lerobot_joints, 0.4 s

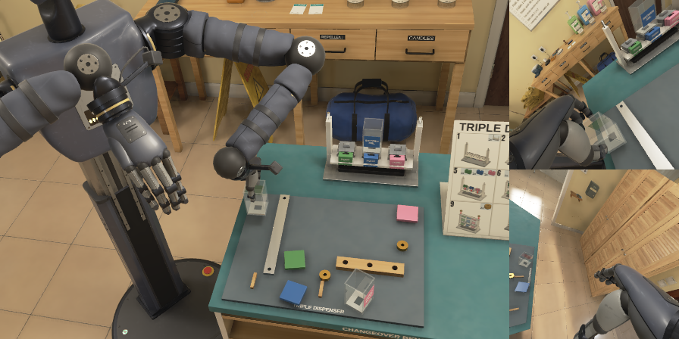R joints 112 30 -79 112 -101 97 -100, 484 -59 505, 0 0 -100, 100 0 0, 96, tips 15 -12 123, 21 106 124, 4 106 125, -13 107 122, -28 104 102. L joints 76 42 -112 120 84 -100 -148, 308 238 129, 0 0 -100, 63 -78 0, 29, tips 15 -16 124, 14 -75 125, 6 -44 63, -10 -42 57, -22 -41 52. Torso joints 895. Base. Camera 1115 -274 1123, -60 39 -70, 63 77 -12
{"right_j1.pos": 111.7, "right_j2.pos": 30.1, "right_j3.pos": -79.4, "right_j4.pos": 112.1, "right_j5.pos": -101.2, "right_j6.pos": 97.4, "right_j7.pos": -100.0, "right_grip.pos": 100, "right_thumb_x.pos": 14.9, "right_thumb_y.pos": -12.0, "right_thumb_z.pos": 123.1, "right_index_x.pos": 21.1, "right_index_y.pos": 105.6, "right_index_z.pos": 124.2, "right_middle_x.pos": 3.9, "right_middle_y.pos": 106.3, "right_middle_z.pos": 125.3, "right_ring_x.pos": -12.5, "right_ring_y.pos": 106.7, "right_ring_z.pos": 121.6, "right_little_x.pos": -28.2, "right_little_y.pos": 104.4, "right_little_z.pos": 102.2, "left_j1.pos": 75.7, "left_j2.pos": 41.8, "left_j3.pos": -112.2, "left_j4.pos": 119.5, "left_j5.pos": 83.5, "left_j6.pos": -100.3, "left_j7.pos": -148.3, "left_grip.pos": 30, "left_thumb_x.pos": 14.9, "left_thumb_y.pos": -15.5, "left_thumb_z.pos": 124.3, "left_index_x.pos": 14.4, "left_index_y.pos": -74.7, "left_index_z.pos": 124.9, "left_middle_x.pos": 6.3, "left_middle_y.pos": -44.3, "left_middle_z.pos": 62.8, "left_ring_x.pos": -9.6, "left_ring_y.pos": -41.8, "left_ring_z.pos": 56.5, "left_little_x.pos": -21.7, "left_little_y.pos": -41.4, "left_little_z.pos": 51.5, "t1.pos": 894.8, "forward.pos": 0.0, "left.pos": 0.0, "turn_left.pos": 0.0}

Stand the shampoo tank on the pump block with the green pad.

{"right_j1.pos": 111.7, "right_j2.pos": 30.1, "right_j3.pos": -79.4, "right_j4.pos": 112.1, "right_j5.pos": -101.2, "right_j6.pos": 97.5, "right_j7.pos": -99.9, "right_grip.pos": 100, "right_thumb_x.pos": 14.9, "right_thumb_y.pos": -12.0, "right_thumb_z.pos": 123.1, "right_index_x.pos": 21.1, "right_index_y.pos": 105.6, "right_index_z.pos": 124.3, "right_middle_x.pos": 3.9, "right_middle_y.pos": 106.3, "right_middle_z.pos": 125.3, "right_ring_x.pos": -12.6, "right_ring_y.pos": 106.7, "right_ring_z.pos": 121.6, "right_little_x.pos": -28.2, "right_little_y.pos": 104.3, "right_little_z.pos": 102.2, "left_j1.pos": 76.5, "left_j2.pos": 42.3, "left_j3.pos": -111.4, "left_j4.pos": 120.4, "left_j5.pos": 84.8, "left_j6.pos": -101.1, "left_j7.pos": -147.9, "left_grip.pos": 15, "left_thumb_x.pos": 16.2, "left_thumb_y.pos": -37.4, "left_thumb_z.pos": 120.2, "left_index_x.pos": 17.2, "left_index_y.pos": -53.8, "left_index_z.pos": 120.0, "left_middle_x.pos": 6.3, "left_middle_y.pos": -44.3, "left_middle_z.pos": 62.6, "left_ring_x.pos": -10.6, "left_ring_y.pos": -42.6, "left_ring_z.pos": 55.6, "left_little_x.pos": -21.4, "left_little_y.pos": -41.4, "left_little_z.pos": 51.4, "t1.pos": 894.8, "forward.pos": 0.0, "left.pos": 0.0, "turn_left.pos": 0.0}
